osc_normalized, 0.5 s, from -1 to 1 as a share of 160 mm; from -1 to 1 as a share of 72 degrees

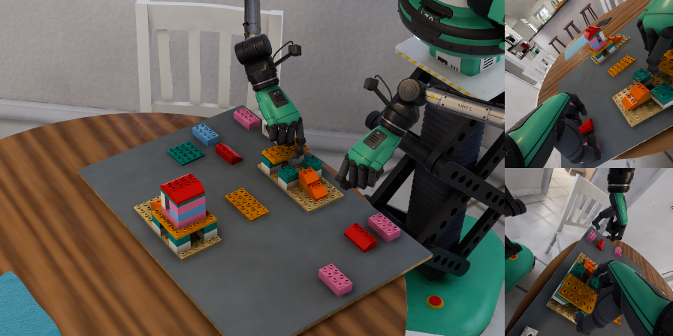R 462 -60 83, 0 0 -100, 0 100 0, 46, tips 15 6 121, 14 89 123, 6 44 71, -10 41 63, -22 40 56. L 434 154 97, 0 0 -100, -100 0 0, 23, tips 16 -20 106, 17 -73 107, 6 -43 74, -10 -40 66, -21 -39 60. Base. Camera 1376 1079 1162, -46 -64 -62, -81 58 1

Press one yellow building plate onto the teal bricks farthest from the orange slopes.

[0.155, 0.201, 0.062, 0.083, 0.000, -0.018, -0.08, 0.000, -0.007, -0.001, 0.005, 0.020, 0.004, 0.000, 0.000, 0.000, 0.003, -0.004, 0.011, 0.002, -0.002, 0.010, 0.000, 0.000, 0.000, 0.000, 0.000, 0.000, 0.52, 0.000, 0.000, 0.000, 0.000, 0.000, 0.000, 0.000, 0.000, 0.000, 0.000, 0.000, 0.000, 0.000, 0.000, 0.000, 0.000, 0.000, 0.000]
